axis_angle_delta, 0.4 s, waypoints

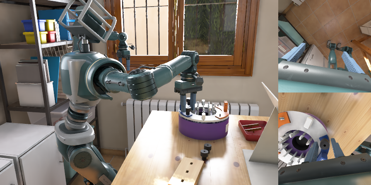R 318 -433 123, -1 -1 -100, -100 -2 1, 38. L 384 324 186, 0 0 -100, 0 -100 0, 110. Base. Camera -310 -1176 465, 46 85 -27, 88 -48 -3

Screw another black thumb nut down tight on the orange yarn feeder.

right position: -0.5 -2.6 3.2; rotation: 0.00 -0.01 1.00 14.0
left position: 0.0 0.0 0.0
base: 0.0 0.0 0.0
